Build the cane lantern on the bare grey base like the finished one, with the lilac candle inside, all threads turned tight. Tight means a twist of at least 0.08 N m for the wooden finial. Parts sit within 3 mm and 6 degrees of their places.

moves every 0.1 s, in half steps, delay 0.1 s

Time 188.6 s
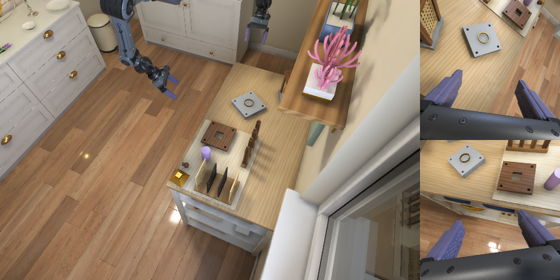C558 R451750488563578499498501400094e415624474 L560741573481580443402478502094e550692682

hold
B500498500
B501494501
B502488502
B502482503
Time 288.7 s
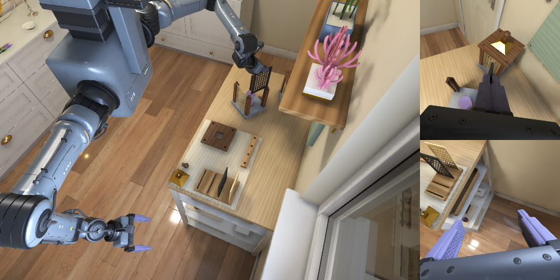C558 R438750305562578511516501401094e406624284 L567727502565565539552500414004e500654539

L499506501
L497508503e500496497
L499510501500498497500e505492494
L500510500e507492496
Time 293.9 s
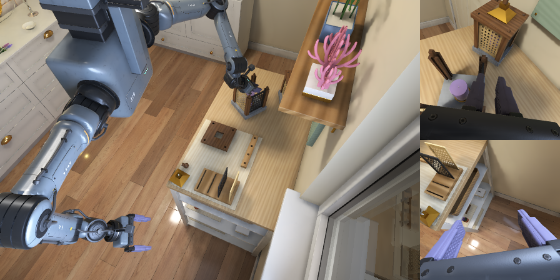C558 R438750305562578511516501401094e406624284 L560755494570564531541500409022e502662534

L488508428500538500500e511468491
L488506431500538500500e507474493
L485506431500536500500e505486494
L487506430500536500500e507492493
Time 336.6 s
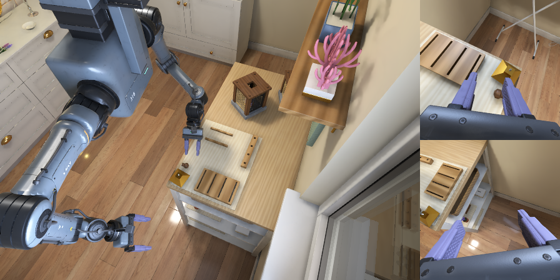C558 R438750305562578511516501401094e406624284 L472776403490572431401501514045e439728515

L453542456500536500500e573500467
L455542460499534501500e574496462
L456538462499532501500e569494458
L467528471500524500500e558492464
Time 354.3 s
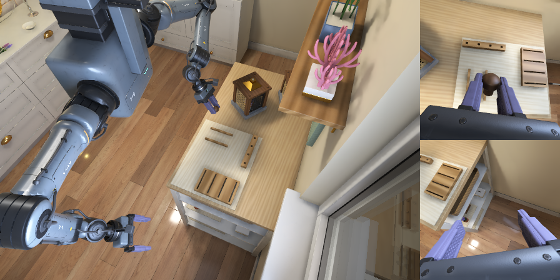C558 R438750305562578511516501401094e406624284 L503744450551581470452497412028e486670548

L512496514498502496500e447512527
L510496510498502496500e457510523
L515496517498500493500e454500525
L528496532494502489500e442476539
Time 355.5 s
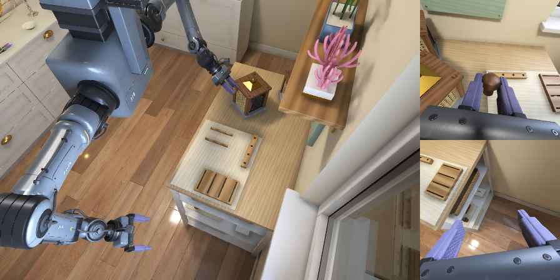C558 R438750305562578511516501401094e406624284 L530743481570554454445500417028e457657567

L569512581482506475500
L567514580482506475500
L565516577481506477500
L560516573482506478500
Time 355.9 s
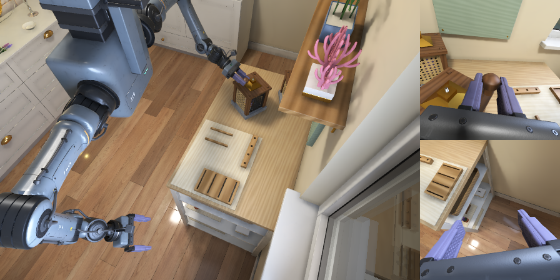C558 R438750305562578511516501401094e406624284 L546745499576533444440500420028e458661566

L546512557488504483500
L528508537493502490500
L515506519497500494500
hold
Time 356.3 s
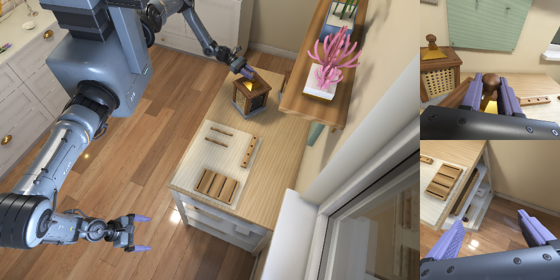C558 R438750305562578511516501401094e406624284 L556748512576518438437500422028e460672563

L500500500500500500500
L500500500
hold
hold
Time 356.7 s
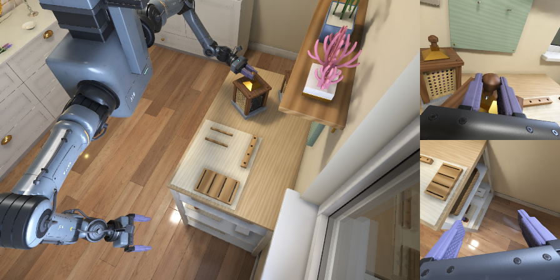C558 R438750305562578511516501401094e406624284 L556748512577517438437500422028e461673562

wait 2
L503504500501500501500
L504508498
L503510500
L500510500
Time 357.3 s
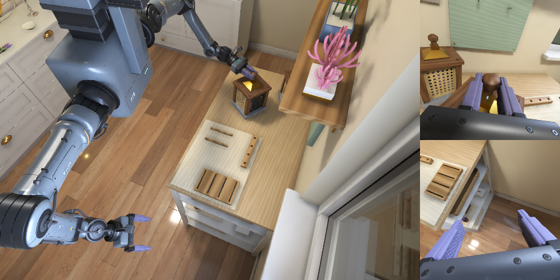C558 R438750305562578511516501401094e406624284 L557749512577518438437500422028e461673562

L500508500
L500508500
L500510500
L500508500
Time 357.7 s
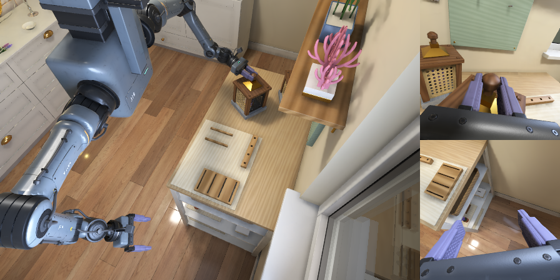C558 R438750305562578511516501401094e406624284 L557751512577518438437500422028e461675562

hold
L500504500500500503500
hold
hold
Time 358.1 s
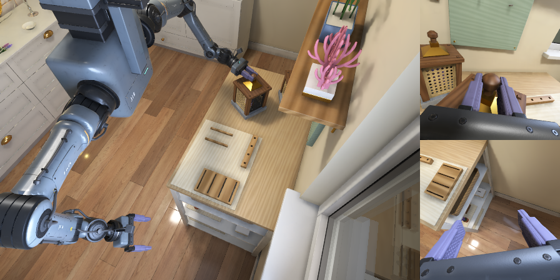C558 R438750305562578511516501401094e406624284 L557751512577518438437500422028e461676561

hold
L500500500500500500500
hold
hold
hold
L500500500500500500516
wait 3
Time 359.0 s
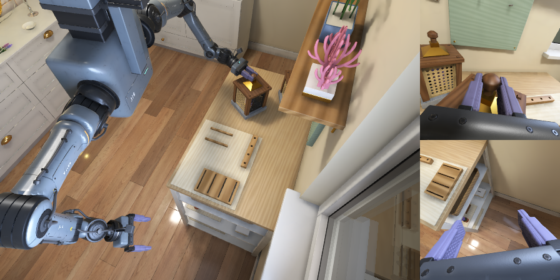C558 R438750305562578511516501401094e406624284 L557751512577518438437500422033e461676561

hold
hold
L501500499502500504500
L501502499507500510500
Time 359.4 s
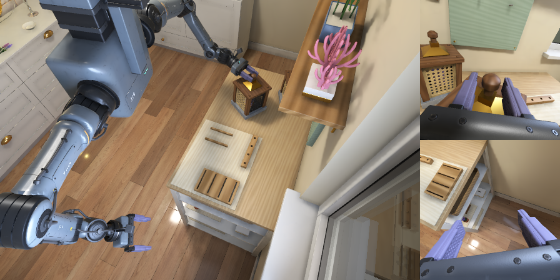C558 R438750305562578511516501401094e406624284 L557752512576518438437500422044e461676561

L500502500513500515500
L500504500518500522500
L500502500521500528500
L500502500522500529500
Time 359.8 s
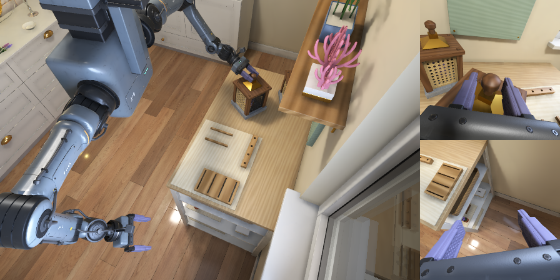C558 R438750305562578511516501401094e406624284 L557752512573535441437500422044e461669564

L499502501522500529500
L497502500524500530500
L497502500524500530500
L499502501524500530500
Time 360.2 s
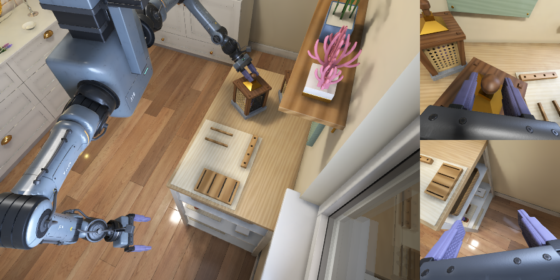C558 R438750305562578511516501401094e406624284 L557752512563559450438500422044e460660566

L499504501524502530500
L497504500524502530500
L497504500524500530500
L499504501525500529500
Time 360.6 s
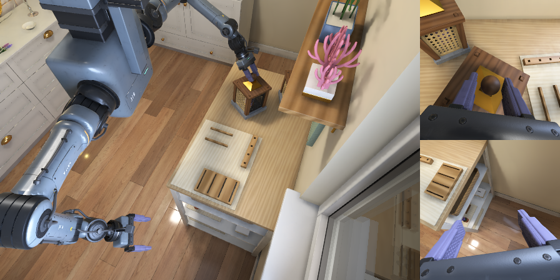C558 R438750305562578511516501401094e406624284 L557753512547579462437500422044e463659565

L499504501525500529500
L496504502524500530500
L496504502524500530500
L497504503524500530500
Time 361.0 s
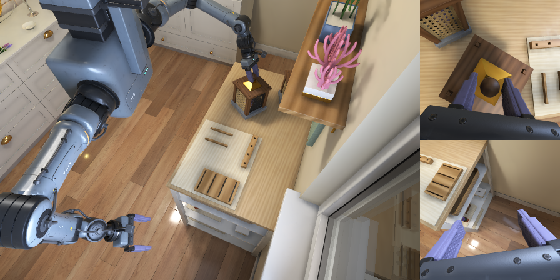C558 R438750305562578511516501401094e406624284 L556754513528593477437500422044e472664560

L499504501524500530500
L497506500522500529500
L494504500519500526500e561504450
L496502502515500519500
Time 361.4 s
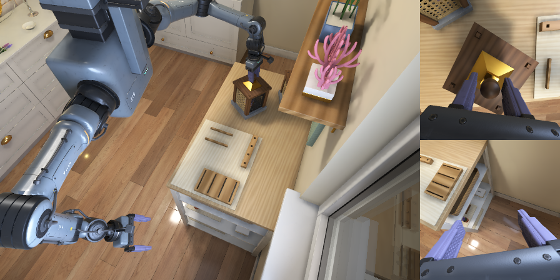C558 R438750305562578511516501401094e406624284 L556754513508599493437500422044e485669550

L499500501510500512500e530492474
hold
hold
hold
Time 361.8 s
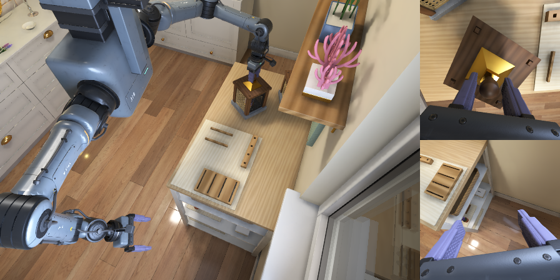C558 R438750305562578511516501401094e406624284 L555754513500600500437500422044e492668544

hold
L501500501500500500493
L500500503500492500500e501492501
L500500500500454500500e507476501
L500500500500414500500e507474501
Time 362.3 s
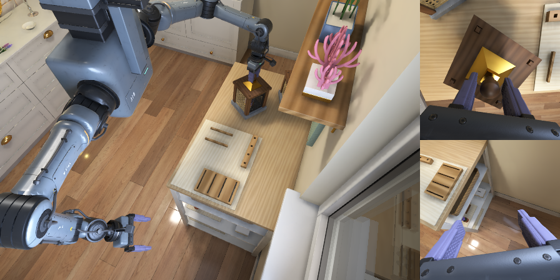C558 R438750305562578511516501401094e406624284 L555754513500600500439500421044e492667544

L500500500500396500500
L499500501500392500500
L500500500500390500500e499496501
L500500500500390500500
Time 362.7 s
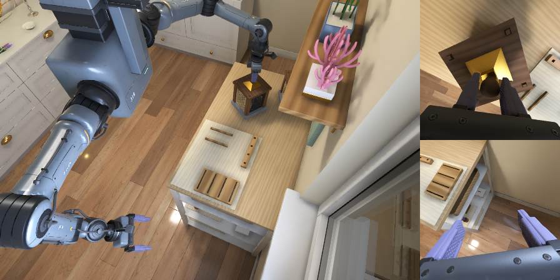C558 R438750305562578511516501401094e406624284 L555754514500600500507500400037e493665544

L500500500500392500500
L499502501500392500500e503494500
L500500500500392500500
L503498500500392500500
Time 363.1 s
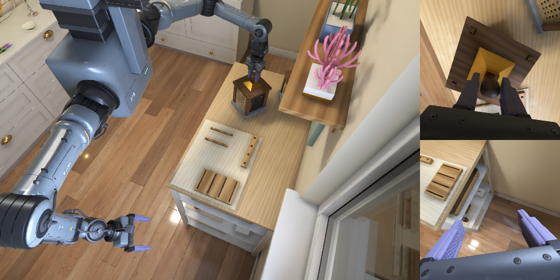C558 R438750305562578511516501401094e406624284 L555755514500600500578500437037e493664544

L499502499499390501500e501500499
L500500500500390500500
L501498501500392500500
L500500500500392500500e501504499
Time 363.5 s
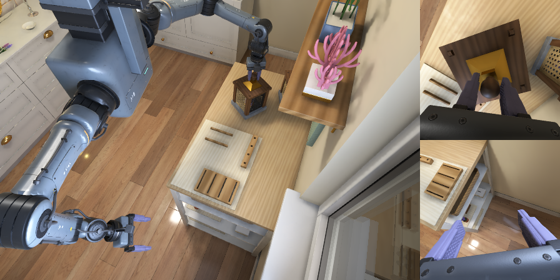C558 R438750305562578511516501401094e406624284 L555754514501600500599499515037e493664544

L500500500500392500500e503492500
L500500500500392500500
L500500500499392501500
L499502499499392501500e501498499
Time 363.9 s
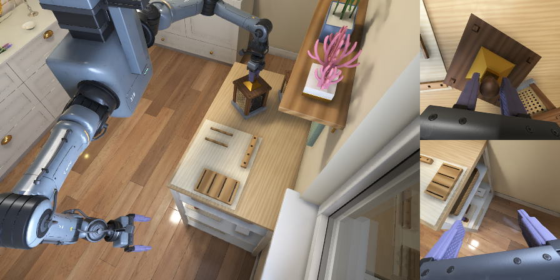C558 R438750305562578511516501401094e406624284 L556754514501600500557499582037e493664544

L500500500500392500500
L500498500500398500500e499498501
L499500501500436500500
hold
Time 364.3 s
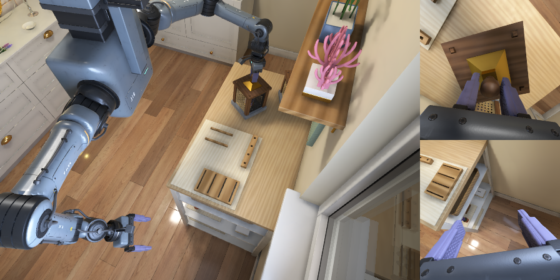C558 R438750305562578511516501401094e406624284 L555754514500600500480500598037e493664544

hold
L500500500500500500484
hold
hold
hold
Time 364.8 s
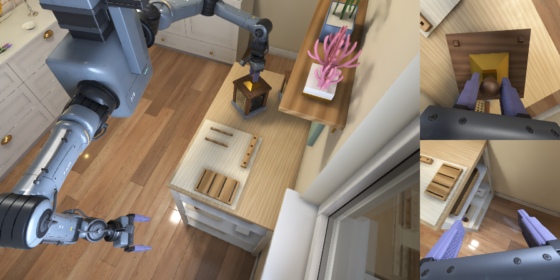C558 R438750305562578511516501401094e406624284 L555754514500600500471500596037e493664544

hold
hold
L500500500500508500500
L500500500500544500492
